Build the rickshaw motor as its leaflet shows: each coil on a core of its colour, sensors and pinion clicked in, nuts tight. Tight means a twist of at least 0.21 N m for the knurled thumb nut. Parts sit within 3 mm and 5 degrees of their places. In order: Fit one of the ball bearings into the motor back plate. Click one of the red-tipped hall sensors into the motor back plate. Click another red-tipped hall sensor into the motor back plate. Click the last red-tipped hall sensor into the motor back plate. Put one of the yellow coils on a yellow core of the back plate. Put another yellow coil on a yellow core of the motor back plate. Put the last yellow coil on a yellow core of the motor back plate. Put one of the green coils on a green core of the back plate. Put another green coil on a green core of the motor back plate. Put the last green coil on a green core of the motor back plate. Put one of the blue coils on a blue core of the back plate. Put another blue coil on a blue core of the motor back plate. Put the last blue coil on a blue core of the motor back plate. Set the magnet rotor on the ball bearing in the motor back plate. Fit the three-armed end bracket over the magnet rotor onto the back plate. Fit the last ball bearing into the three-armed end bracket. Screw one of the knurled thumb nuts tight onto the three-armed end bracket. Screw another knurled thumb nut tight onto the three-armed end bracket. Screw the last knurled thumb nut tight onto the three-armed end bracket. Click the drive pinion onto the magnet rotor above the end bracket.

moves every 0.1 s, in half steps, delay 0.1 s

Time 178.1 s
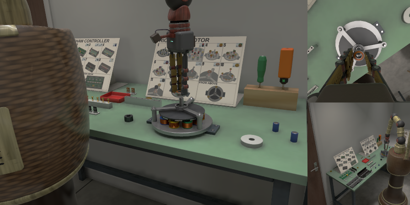C519 R520559447500600500539500408033e479395429

hold
hold
hold
R498496500
R498498502
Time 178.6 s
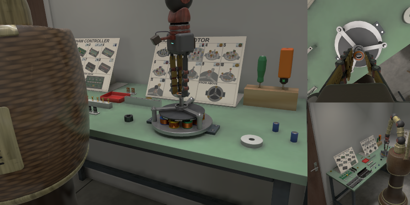C519 R520560447500600500539500408033e479395429

R500500500
R498502498
R498504498
R498508498
R498516498
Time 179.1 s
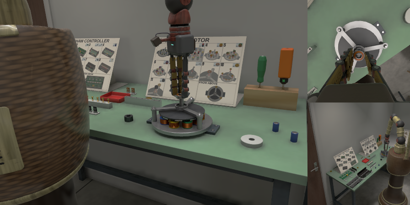C519 R520561447500600500539500408033e480396430

R498524498
R498528500
R498526500
R498516498
R498506498
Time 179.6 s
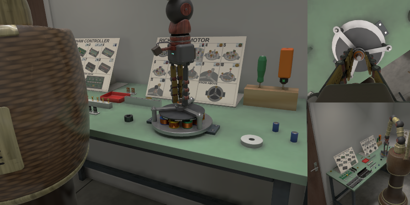C519 R520568447500600500539500408033e483401431

R498500498
hold
hold
R496500497500500500510
R496500497500500500505
hold
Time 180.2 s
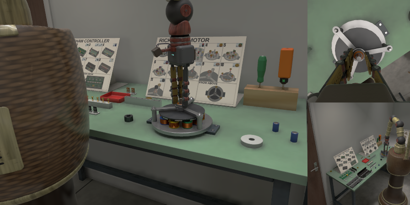C519 R520569447500600500539500408033e483402431

hold
hold
hold
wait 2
R498486498
R496468499500498500500
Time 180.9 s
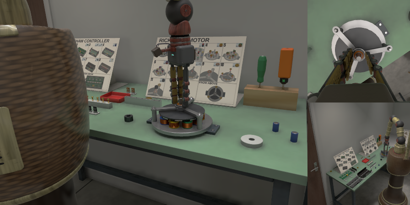C519 R520569447500600500539500408038e483402431

R498440502500494500500
R493420503500488500500
R488414522500478500500
R478426542500468500500
R467452565500462500500
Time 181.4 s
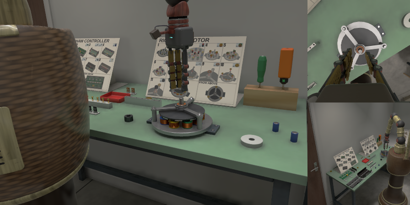C519 R518551451501600500550500413038e472388430

R462478578500462502500
R461496584500462502500
R459506584500462500500
R458512581500462500500
R458514581502464500500
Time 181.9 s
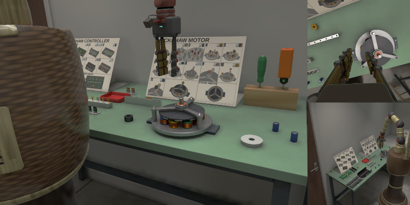C519 R510548471500600499575499434038e467387441

R460518582502464502500
R462522580502462500500
R464530579502462500500
R464534579502464500500
R465536577502464500500
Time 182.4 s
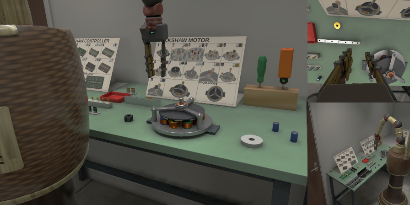C519 R500555493500600499593499464038e463394455

R465540575504462501500
R466544571504462501500
R469550567502464500500
R474560558502464500500
R479566543502466500500
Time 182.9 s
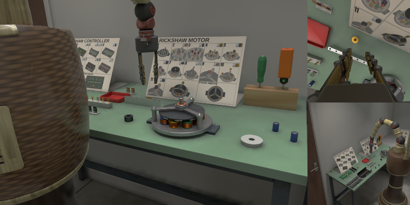C519 R491569515500600499600500501038e460411473

R488552522502476500500
R497534507502488498500
R500514500
R497502495502498500500
hold
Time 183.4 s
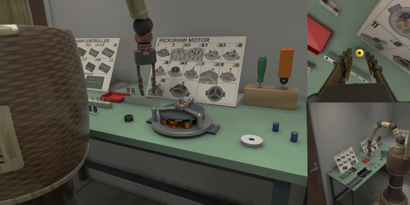C519 R489580520500600499599500516038e460418477

hold
R502502498
R506506499
R504514499
R500522500
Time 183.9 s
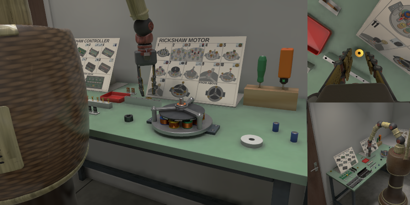C519 R489581520500600500599500517038e461420477

R496526497
R498522498
R498512498
hold
hold
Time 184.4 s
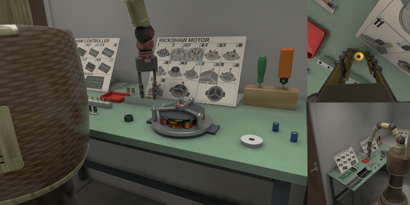C519 R489587520500600499599500517038e462425479

R498496498500500500479
hold
hold
hold
hold
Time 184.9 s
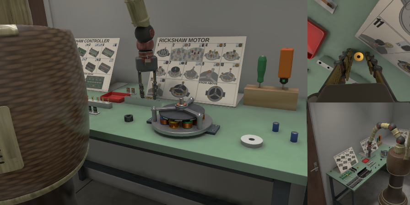C519 R489587520500600499599500517038e462425479

hold
hold
hold
hold
hold
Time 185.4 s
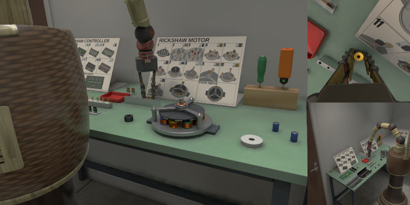C519 R489587520500600499599500517026e462425479

R498482498
R501464494502498498500
R508442477500486498500
R517428452498472500500
R529430432500466502500
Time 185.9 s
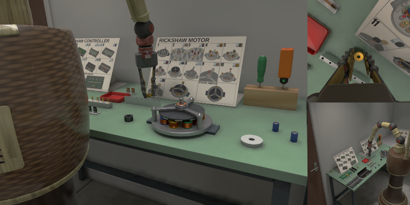C519 R491579517501600500597499524026e462415474

R537442415500464502500
R541454406498462500500
R541460404498462500500
R541466404496462499500
R541470402496462499500
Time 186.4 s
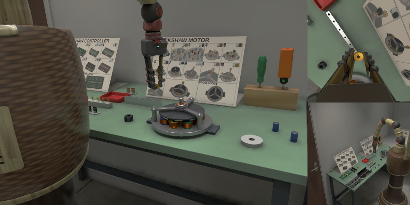C519 R501566494500600501583500556026e468402457

R543472402498462500500
R544472400498462500500
R546472401498462500500
R546476401498462500500
R546480401498462498500
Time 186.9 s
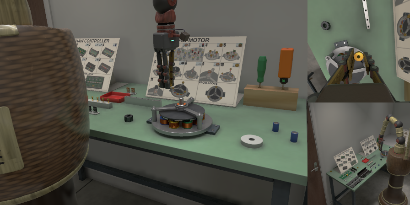C519 R513559468499600501558500581026e474395440

R548482401498462498500
R548490399498462500500
R546500399498462500500
R543516402498462500500
R540528408496464497500
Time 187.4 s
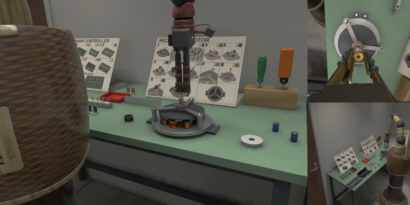C519 R525557442499600501526499596026e482394423

R533534425496470497500
R523532445498478498500
R512528470
R502522488
R498510498
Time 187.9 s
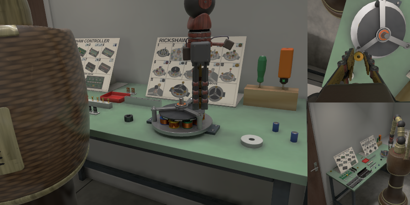C519 R532565427500600501507500600026e488400417

R498500500500498500500
hold
R498498498500500500500
hold
hold
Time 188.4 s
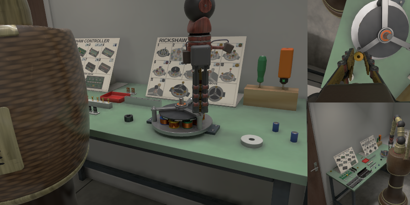C519 R532567427500600500506500600026e489402417

R498500500
R496502499
R496504499
R498504500
R498506498
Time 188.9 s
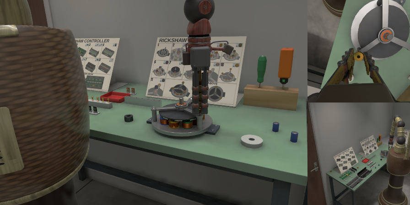C519 R531568427500600500506500600026e489403418

R498504498500508500500
R498502498500546500500
R498502498500586500500
R498502498502606500500
R498502498502612500500
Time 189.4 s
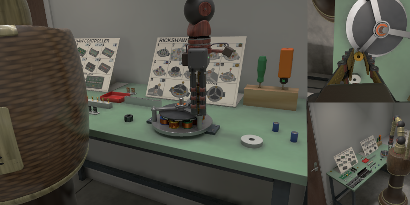C519 R532569428500600500547500588026e490404418

R499502496500612500500
R499502496500610500500
R497502495500612498500
R497502495500612498500
R496502497502610500500
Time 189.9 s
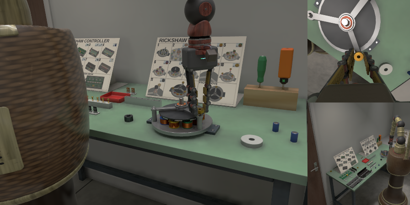C519 R532569428500600500599500515026e490404418

R496502497502612500500
R496502497500612500500
R496502497500612500500
R494502497502610500500
R494502497502610498500
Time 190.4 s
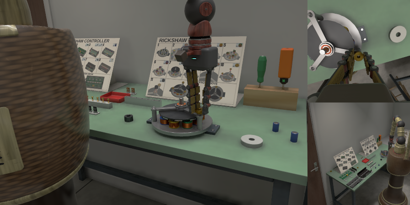C519 R532569427500600500555500416026e490404418

R494502497500612500500
R494502497500612500500
R496502499502612500500
R496502499502612500500
R496500499502610500500
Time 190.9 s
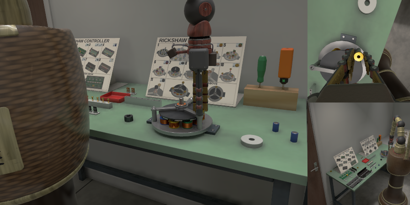C519 R532569427500600500466500406026e490404418

R496500499502610500500
R496500499500612500500
R496500499500612500500
R496500499502610498500
R498500500502610498500
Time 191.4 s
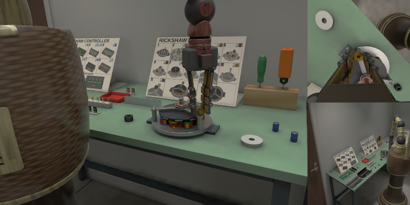C519 R532569427500600500400500491026e490404418

R498500500500612500500
R498500500500612500500
R498500500502612498500
R498500500502604498500
R498500500500566500500
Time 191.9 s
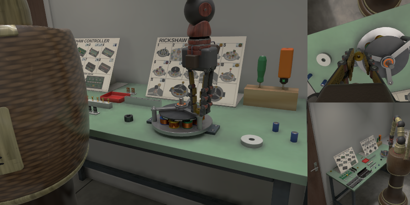C519 R532569427500600500433500574026e490404418

hold
R498500498
hold
R498500498500502500510
R498500498500500500507
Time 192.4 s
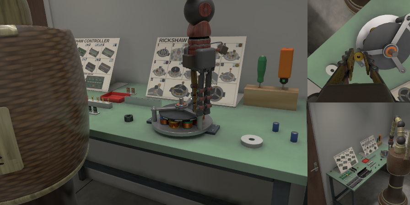C519 R532569427500600500458500591025e490404418

hold
hold
R498496498500494500500
R496496497500454500500
R498496500500412500500
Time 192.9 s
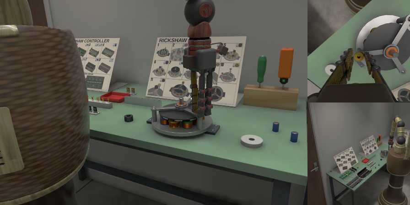C519 R532570427500600500452500588033e490404418

R498496500500394500500
R498496498500390500500
R498498498500390500500
R498498498500390500500
R498496498500390500500
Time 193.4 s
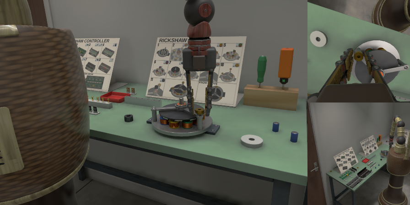C519 R532570427500600500400500507033e490404418

R498496498500390500500
R498496498500390500500
R498498498500388500500
R498498498500388500500
R498498498498390500500
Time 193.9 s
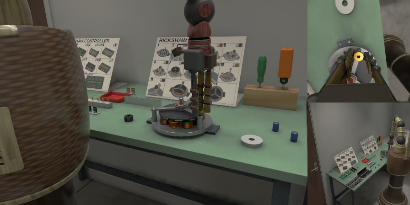C519 R532570427500600500453500412033e490404418

R498496498498390500500
R498496500500390500500
R498496500500390500500
R496498497500390500500
R498498498500390500500
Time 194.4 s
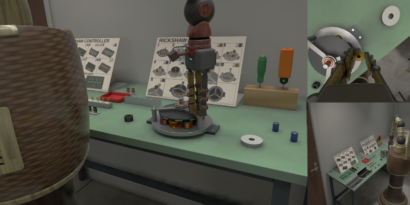C519 R532570427500600500552500414033e490404418

R498498498500390500500
R498496498498388500500
R498496498498388500500
R498496500500390500500
R498498498500390500500
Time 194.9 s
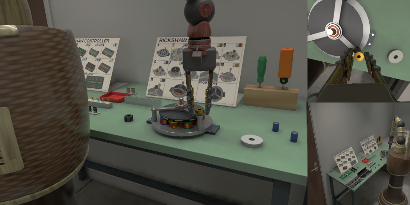C519 R532569427500600500600500502033e490404418

R498498498500390500500
R498496498500390500500
R498496498500390500500
R498496498500398500485
R498498500500438498500
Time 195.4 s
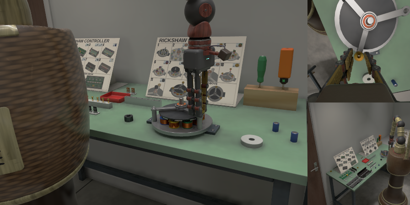C519 R532570427499600500551500586033e490404418

R498498500500490498500
R496496497500548500500
R498496498500588500500
R498496498502606500500
R498496498502610500500
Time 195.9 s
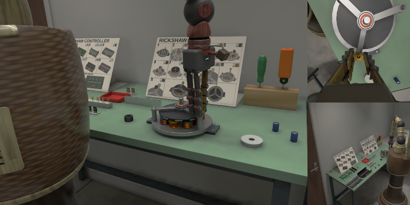C519 R532570427500600500584500554026e490404418

R496496497500610500500
R496496497500610500500
R496496497502610500500
R496496497502610500500
R496496497502610500500
